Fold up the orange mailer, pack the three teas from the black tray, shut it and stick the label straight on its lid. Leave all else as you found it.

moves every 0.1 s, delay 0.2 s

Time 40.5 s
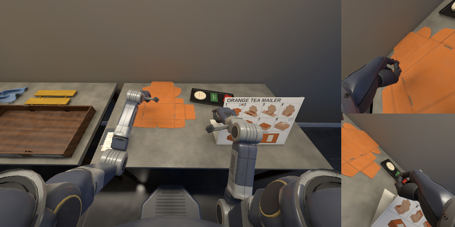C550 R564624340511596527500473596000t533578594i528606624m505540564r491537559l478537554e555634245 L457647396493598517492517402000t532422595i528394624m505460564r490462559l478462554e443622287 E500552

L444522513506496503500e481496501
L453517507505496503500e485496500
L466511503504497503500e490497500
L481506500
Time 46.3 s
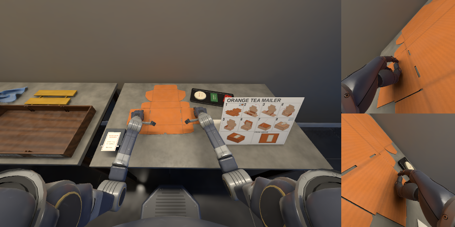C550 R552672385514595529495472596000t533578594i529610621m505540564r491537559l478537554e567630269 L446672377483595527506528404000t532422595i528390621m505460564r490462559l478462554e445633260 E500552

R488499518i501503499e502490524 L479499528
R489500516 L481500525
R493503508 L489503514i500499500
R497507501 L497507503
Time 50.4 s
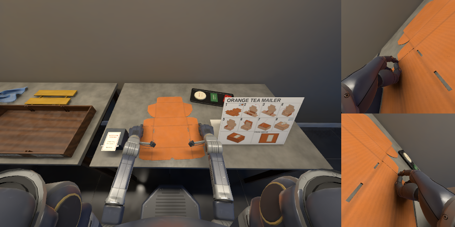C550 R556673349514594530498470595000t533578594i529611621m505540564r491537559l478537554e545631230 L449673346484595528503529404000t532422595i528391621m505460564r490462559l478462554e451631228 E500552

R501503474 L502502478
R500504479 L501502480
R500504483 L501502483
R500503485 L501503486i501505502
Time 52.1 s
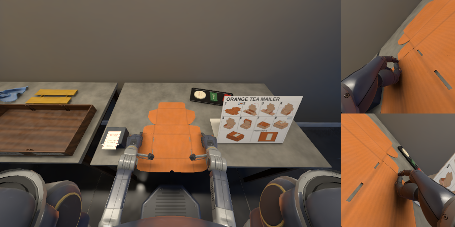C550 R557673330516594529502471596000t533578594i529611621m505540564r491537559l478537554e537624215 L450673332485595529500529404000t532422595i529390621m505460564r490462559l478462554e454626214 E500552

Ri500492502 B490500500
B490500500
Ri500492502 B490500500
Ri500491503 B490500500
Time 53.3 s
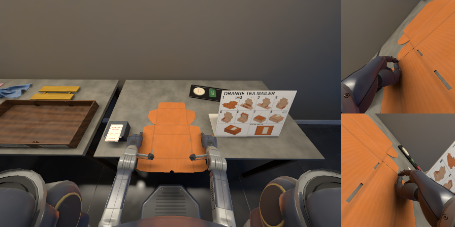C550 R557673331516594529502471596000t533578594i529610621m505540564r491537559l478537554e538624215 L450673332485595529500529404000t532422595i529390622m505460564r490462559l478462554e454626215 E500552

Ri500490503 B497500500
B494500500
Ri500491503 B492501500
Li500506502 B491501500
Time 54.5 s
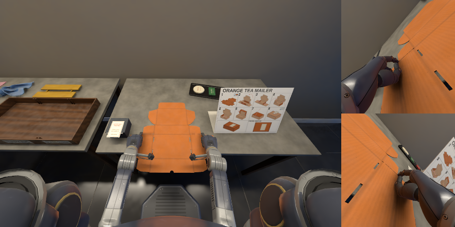C550 R557673331516594529502470596000t533578594i529609622m505540564r491537559l478537554e538624215 L450673332485595529500529404000t532422595i529391621m505460564r490462559l478462554e454626215 E500552

R500497500 L500497500i501503502
R500491499e500491500 L500490500e500491500
R500483499e500482501 L500482499i500501501e500482501
R500478500i500503499e500478501 L500478499i500498499e500478500
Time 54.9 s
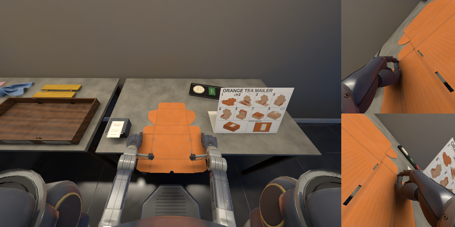C550 R557672331516594530502470595000t533578594i529606623m505540564r491537559l478537554e537624214 L450673332485595529500529404000t532422595i529393622m505460564r490462559l478462554e454626214 E500552

R500480499i500506498e500479501 L500480499i499497498e500479500
R501485499i500507498e501483500 L500485500i500497498e500483501
hold
R500498500
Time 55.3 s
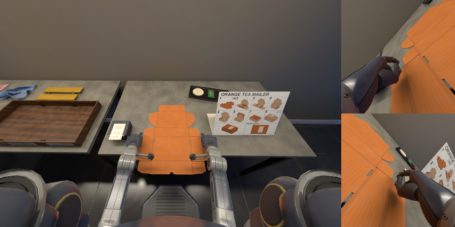C550 R557673330516594529502470595000t533578594i529605623m505540564r491537559l478537554e537624215 L450673331485595529500529404000t532422595i529392622m505460564r490462559l478462554e454626214 E500552

Li500499500
hold
hold
L499501504
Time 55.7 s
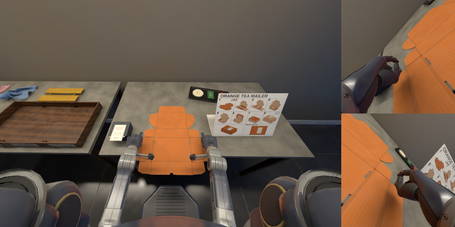C550 R557673330516594529502470596000t533578594i529610622m505540564r491537559l478537554e538624214 L450673331485595529500529404000t532422595i529390621m505460564r490462559l478462554e454626214 E500552

L498504510
L498505514
R499500499 L498503515
R497500493499496500500 L499499516499500498500
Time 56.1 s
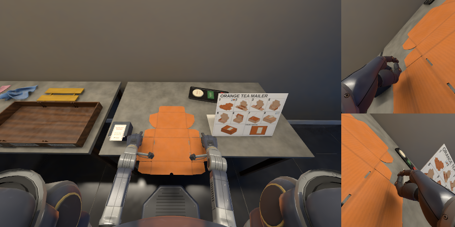C550 R557673330516594529502470596000t533578594i529610622m505540564r491537559l478537554e537624215 L450674334485595529500529404000t532422595i529390621m505460564r490462559l478462554e453627217 E500552

R494500485498492501500 L499496517498500496500
R489500475497486502500 L499493518497500494500
R484499466495480502500 L500491520495501491500
R479499459494475502500 L500489521494501487500
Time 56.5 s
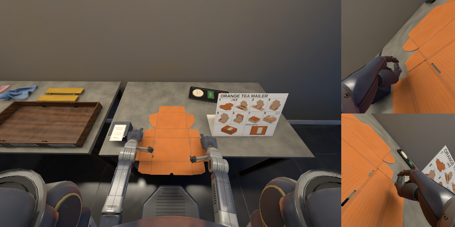C550 R555673327514595528496472596000t533578594i529610622m505540564r491537559l478537554e541623211 L449674341488596527500527404000t532422595i529390621m505460564r490462559l478462554e452630224 E500552

R476500456494472502500 L500487522493501485500
R474501455493470502500 L499486523491501484500
R472502457493471503500e549481492 L499486523490501482500
R472504460494474503500e539485498 L498487522491500481500
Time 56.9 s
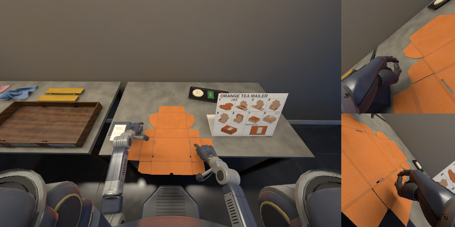C550 R546673311502597524463479591000t533578594i529610622m505540564r491537559l478537554e560616200 L450670350505598518503518402000t532422595i529390621m505460564r490462559l478462554e450633238 E500552

R474505464494477502500 L498489522491500481500
R478505470495483501500 L498491520490500482500
R483506477497489501500 L498493519490500482500
R487511483 L499498519490499481500
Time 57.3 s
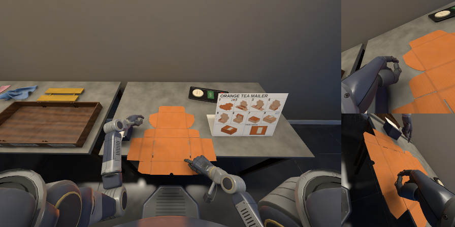C550 R534675293492599513431485571000t533578594i529610622m505540564r491537559l478537554e578610198 L450665360532595504505502400000t532422595i529390621m505460564r490462559l478462554e447633257 E500552

R492516487499498501500 L500501518490497480500
R495520491 L500504515490496481500
R497522495 L501506512491497484500
R498523500 L503506507493498489500
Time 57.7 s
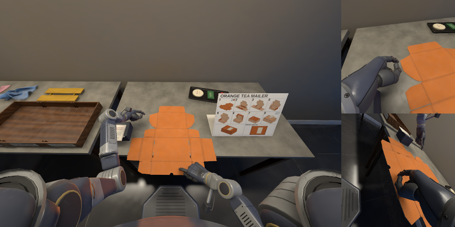C550 R529679285490599509424486564000t533578594i529610622m505540564r491537559l478537554e582608198 L451663368558581491505485401000t532422595i529390621m505460564r490462559l478462554e443629273 E500552

R499522503 L503505503495498494500
R500513503 L502503501
hold
L500499499500500500500
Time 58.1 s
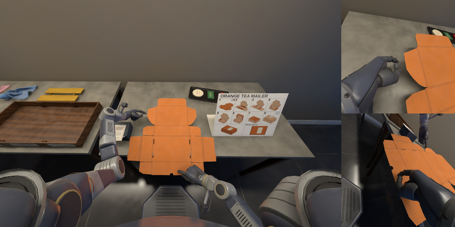C550 R527689285489599509424486564000t533578594i529610621m505540564r491537559l478537554e583611201 L452665371572567484505473404000t532422595i529390621m505460564r490462559l478462554e441626280 E500552

hold
Ri500499500 L502499499500500498500
L514497499500500492500
Ri499499500 L526494498499499486500
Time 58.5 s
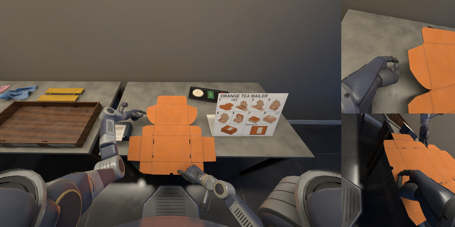C550 R528690285489599509424486564000t533578594i529610621m505540564r491537559l478537554e583611202 L453665372573567484505472404000t532422595i529390621m505460564r490462559l478462554e441626281 E500552

Ri499499500 L532496496502500484500
L533500495506500485500
L532504495507501486500
R500499500 L528505495507502488500
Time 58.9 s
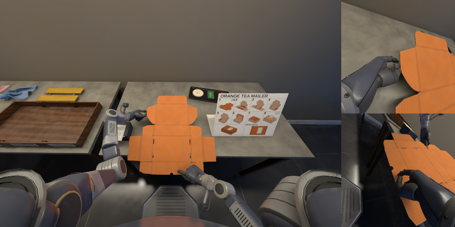C550 R528690285489599509424486564000t533578594i529610621m505540564r491537559l478537554e583611202 L462664371583553485500472404000t532422595i529390621m505460564r490462559l478462554e443627280 E500552

R499489501 L517502497505501493500
R498477503 L506500497t501500500
R497470504 L501498498501500500500
R495469508 L500497498
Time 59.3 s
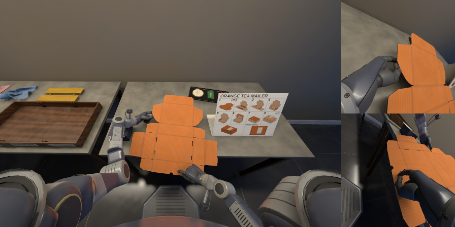C550 R527688286489599509424486563000t533578594i529609621m505540564r491537559l478537554e582611201 L474665370591540488495482402000t532422595i529390621m505460564r490462559l478462554e446628277 E500552

R493477519501501501500i500501500
R490487533503502503500
R487493547504502504500
R486496554504501505500
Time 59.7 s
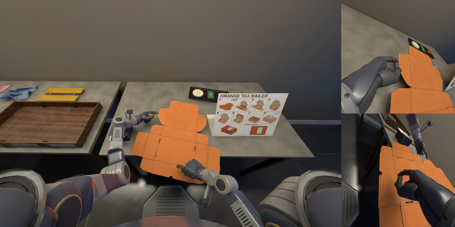C550 R526677289489599509424486564000t533578594i528609621m505540564r491537559l478537554e578612201 L474664369591540488495483402000t533422595i529390621m505460564r490462559l478462554e447628276 E500552

R487497549504501505500
R489500537504502504500
R493509521
R497519508
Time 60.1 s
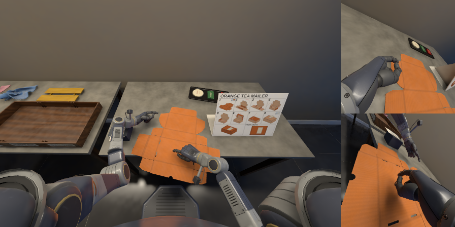C550 R519674312482597515427477565000t533578594i529610621m505540564r491537559l478537554e571625216 L474664369591540488495483402000t533422595i529390621m505460564r490462559l478462554e447628276 E500552

R499526503
R499528502
R500518500
R501510498
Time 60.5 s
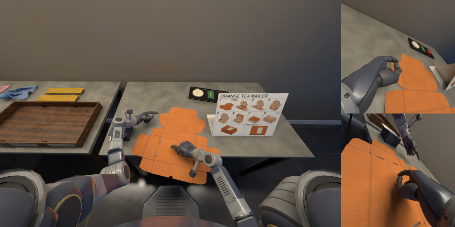C550 R517680318481597517428474565000t533578594i529610621m505540564r491537559l478537554e568628221 L474664369591540488495483402000t533422595i529390621m505460564r490462559l478462554e447629276 E500552

Ri500496502
Ri500495502
Ri499494503 L500500500
Ri499493503
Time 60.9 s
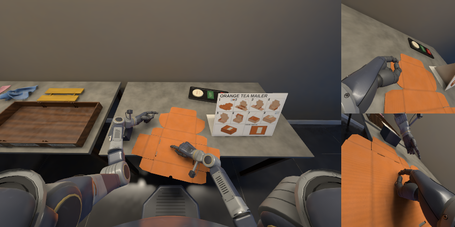C550 R517685320479596519429471565000t533578594i530616619m505540564r491537559l478537554e568628223 L474664369591540488495483402000t533422595i529390621m505460564r490462559l478462554e446628277 E500552

Ri499493503 L500500500
Ri499491504 L499500500
Ri498491504
Ri498490504 L499500500
Ri498489505
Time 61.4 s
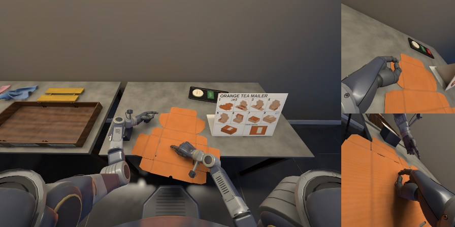C550 R517685320478596520429471565000t533578594i530615619m505540564r491537559l478537554e568628222 L474664369591540488495483402000t533422595i529390621m505460564r490462559l478462554e446628277 E500552

Ri498488505
R500499498i498487505 L497499500503506503500
R501486498 L491497500507518510500
R503481499498501497500i499489504 L489495498509520516500
R507487500499505498500i500497501 L494496494509512520500
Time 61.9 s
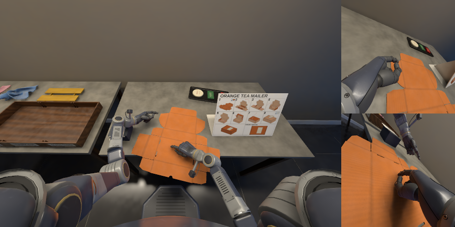C550 R517684320478596519429471564000t533578594i529612621m505540564r491537559l478537554e568628222 L474664369589542485491484402000t533422595i529390621m505460564r490462559l478462554e446628278 E500552

R514495500500510498500i501506498 L500499488510504522500
R523498502501516497500 L504501485512500524500
R529499506501521497500i501507497 L506503484514499525500
R532499509502525496500 L507506485515498525500
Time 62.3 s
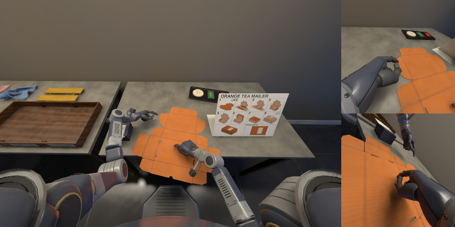C550 R522679320484597520436474572000t533578594i528605623m505540564r491537559l478537554e568627219 L470665366567571479476493403000t533422595i529390621m505460564r490462559l478462554e444627278 E500552

R534499512502528496500 L507509485515497526500
R535500514502530496500 L507510484516496525500
R535500515502530496500 L507511484516496524500
R533500516502529496500 L506513485515496523500
